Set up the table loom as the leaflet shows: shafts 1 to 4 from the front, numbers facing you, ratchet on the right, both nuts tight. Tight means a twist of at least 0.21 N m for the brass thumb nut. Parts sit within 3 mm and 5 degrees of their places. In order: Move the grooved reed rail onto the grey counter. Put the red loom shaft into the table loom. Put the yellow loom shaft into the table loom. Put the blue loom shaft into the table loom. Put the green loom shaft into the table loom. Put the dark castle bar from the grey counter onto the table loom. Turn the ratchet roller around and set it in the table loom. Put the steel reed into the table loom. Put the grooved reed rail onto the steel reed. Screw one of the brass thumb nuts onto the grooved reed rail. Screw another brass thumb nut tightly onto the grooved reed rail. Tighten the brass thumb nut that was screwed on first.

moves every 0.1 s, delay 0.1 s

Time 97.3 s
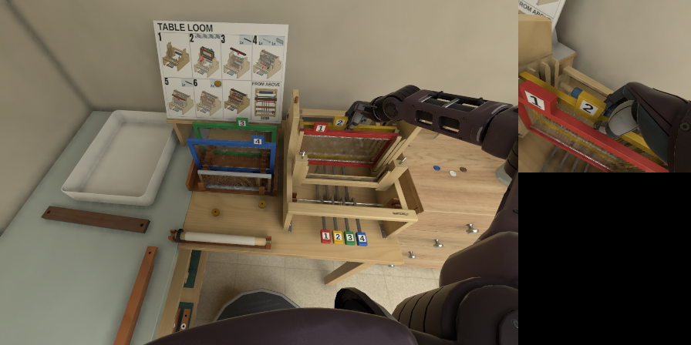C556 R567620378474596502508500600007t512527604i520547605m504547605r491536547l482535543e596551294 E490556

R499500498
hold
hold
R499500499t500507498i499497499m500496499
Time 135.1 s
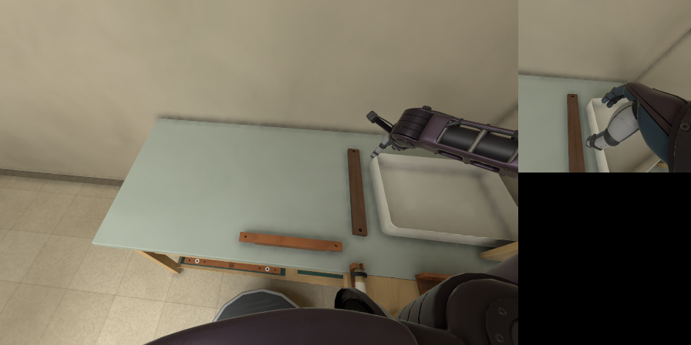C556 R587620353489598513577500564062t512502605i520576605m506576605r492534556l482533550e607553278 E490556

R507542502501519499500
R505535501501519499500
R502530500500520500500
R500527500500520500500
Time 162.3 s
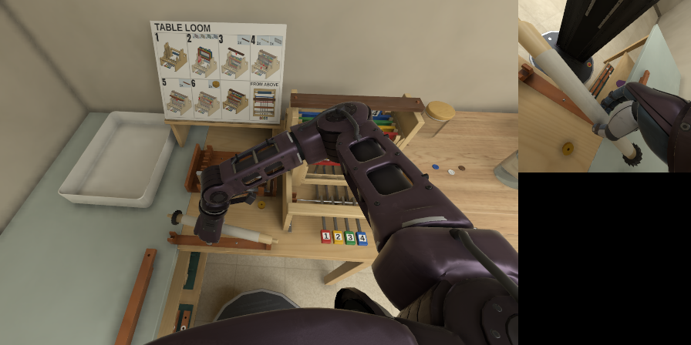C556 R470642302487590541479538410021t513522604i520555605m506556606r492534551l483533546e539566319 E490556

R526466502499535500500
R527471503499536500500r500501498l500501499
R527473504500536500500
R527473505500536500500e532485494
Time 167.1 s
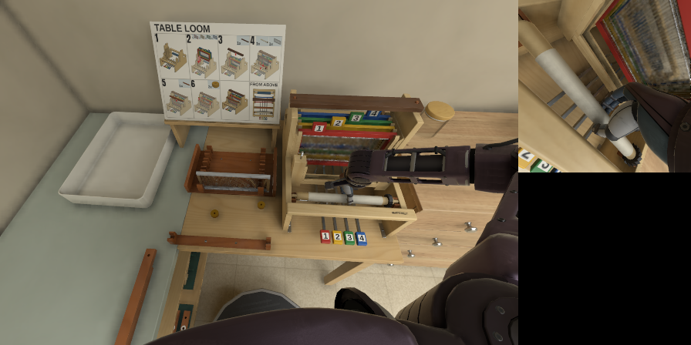C556 R566647328524590463505537593021t513522604i520555605m506556606r491535547l482535543e598558291 E490556

R499508499
hold
R499501500
hold
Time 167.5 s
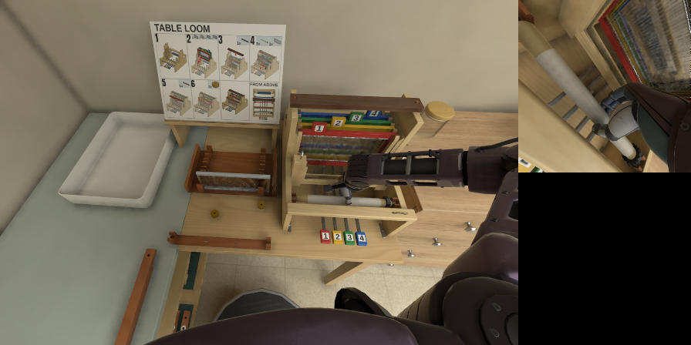C556 R566651328524590463505537593021t513522604i520555605m506556606r491535547l482535543e597559291 E490556

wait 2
Rt501511497i499495498m499494498
Rt500501500i500499500m500499500
Rt500498500i500502500m500502500
Rt500496500i500504500m500504500
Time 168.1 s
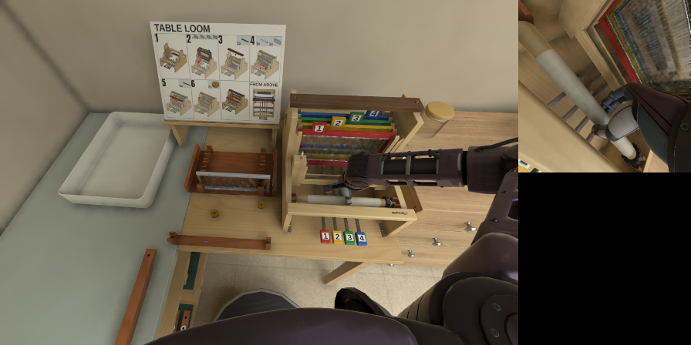C556 R566651328524590463505537593024t513520605i520556605m506557606r491535547l482535543e597559291 E490556

Rt500493500i500509500m500509500r500500501l500500501
Rt500493500m500508500r501498503l501498502
Rt500496500i500505500m500505499r500499505l500498504
Rt500499500i500501500l500499503
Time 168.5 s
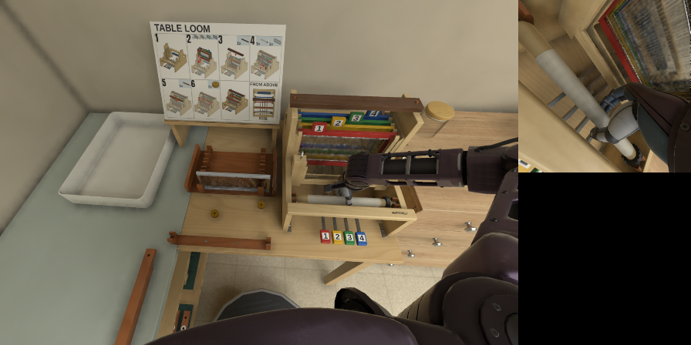C556 R566651328524590463505537593038t512514605i520564605m506565606r492534549l482534544e597559291 E490556

Rm499499500r500500502l500500502
Rt500501500r500500502l500501503
R500499499
Rr500500502l500500501
R499492499r500500502l500500501
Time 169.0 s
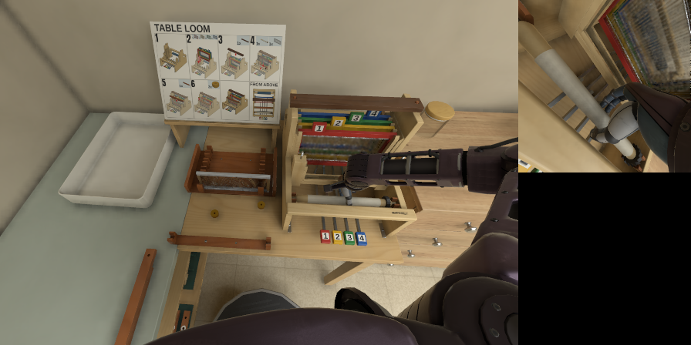C556 R566651328524590463505537593038t512514605i520565605m505564606r492534553l482534548e598559291 E490556

R499481499
R498467500l501500501
R496455501r500500501
R490448502501500501500e509479491
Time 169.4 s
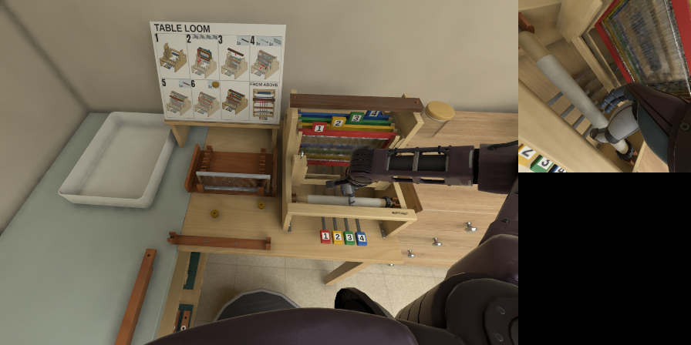C556 R566644328524590463505537593038t512514605i520565605m505564606r492534555l482534549e600556289 E490556

R484447503501500502500l500499500
R476450505502501502500
R468455507503501503500
R460463510505501504500
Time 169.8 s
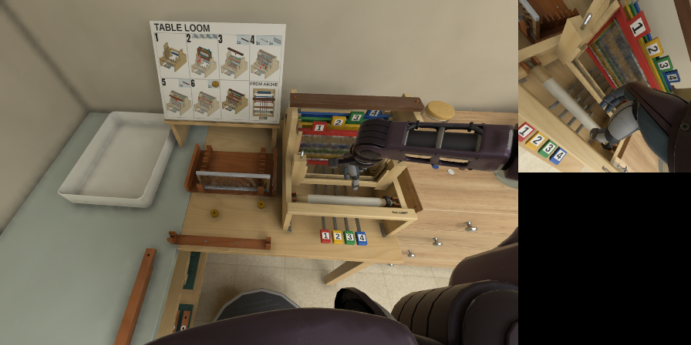C556 R561623330522591465504535594038t512514605i520565605m505564606r492534555l482533550e602549287 E490556

R454472512506501505500
R449481513506502506500
R446487513506502507500e467472533
R445493513507502507500e461470534
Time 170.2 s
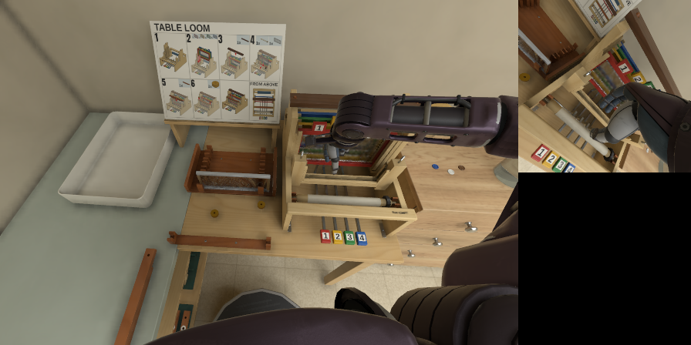C556 R546611334516594471504529596038t512514605i520565605m505564606r492534555l482533550e595546296 E490556

R447496513507502506500e461482530
R446500512507501507500e464500526
R445500513507501507500
R446500513508502507500e460500522
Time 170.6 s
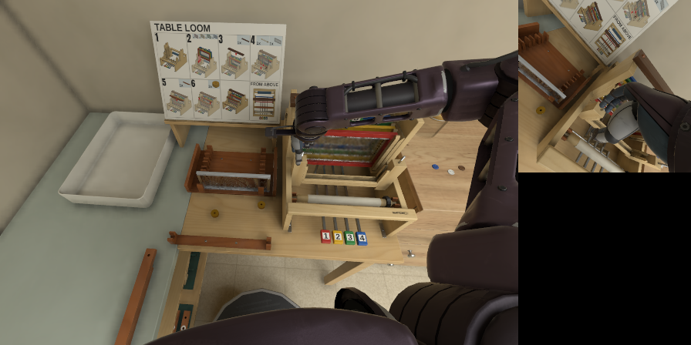C556 R521609340505598481504519598038t512514605i520565605m505564606r492534555l482533550e580538308 E490556

R445500512508502507500e456496520
R445500512508501507500e456500517
R446501512507501507500e459507514
R449510512507501507500e458516512
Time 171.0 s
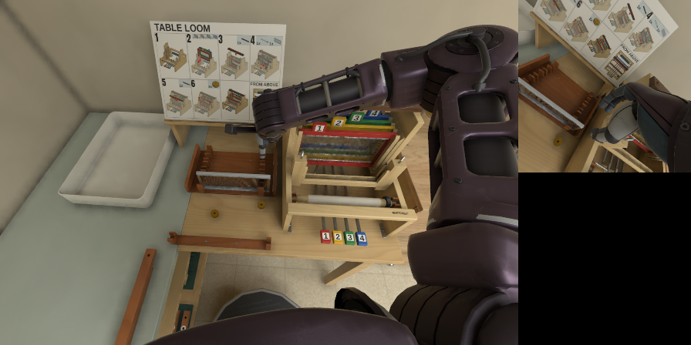C556 R499609346496599491505509599038t512514605i520565605m505564606r492534555l482533550e562538317 E490556

R453522511507502506500
R464535508505501505500
R477546504503501503500
R489553502
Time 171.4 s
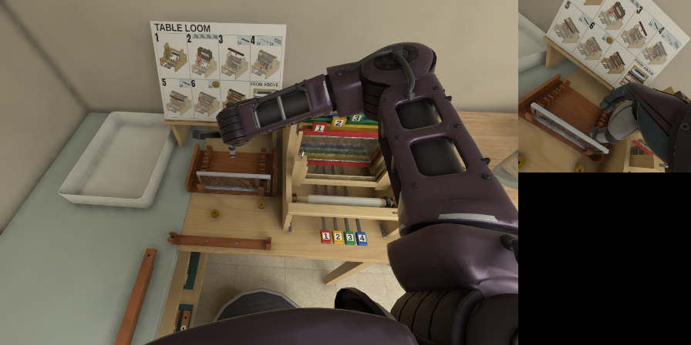C556 R480617351488599499507502600038t512514605i520565605m505564606r492534555l482533550e546546320 E490556

R497556500
R501552499
R501545498
R501534498501500500500
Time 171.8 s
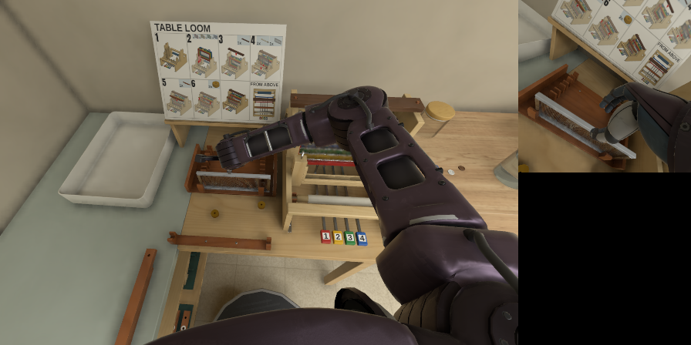C556 R477639351487599500507501600038t512514605i520565605m505564606r492534555l482533550e540563319 E490556

R501526498e496516495
R501516499e496509497
R500507499e498503499
hold
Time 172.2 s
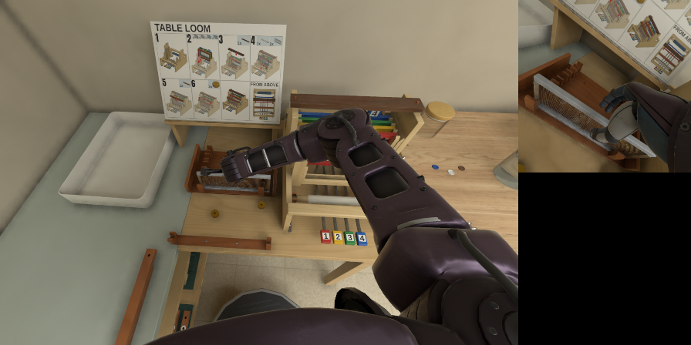C556 R477650351487599500507501600038t512514605i520565605m505564606r492534555l482533550e538570317 E490556

hold
hold
Rt500505500i500495500m500494500
hold
Rt500505500i500495500m500494500
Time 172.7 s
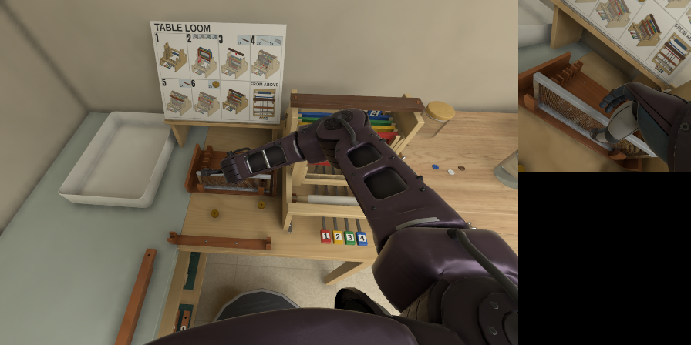C556 R477650351486599500507500600036t512515605i520564605m505563606r492534555l482533550e538570317 E490556

Rt500505500i500495500m500494500
Rt500504500i500495500m500494500
Rt500505500i500495500m500494500
Rt500505500i500495500m500494500
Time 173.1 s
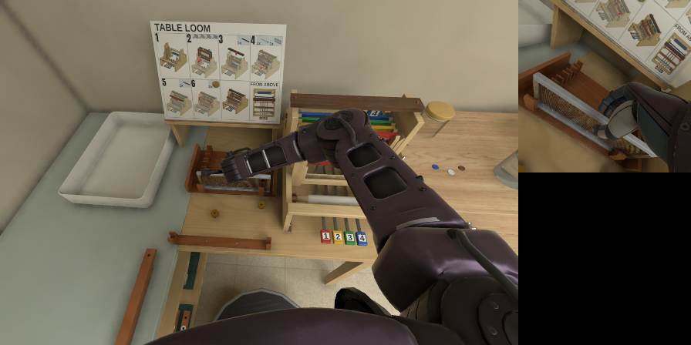C556 R477650351486599501507500600023t513521605i520557605m505555606r492534555l482533550e538570317 E490556

Rt500505500i500495500m500494500
Rt500505500i500495500m500494500
Rt500505500i500494500m500494500
Rt500505500i500494500
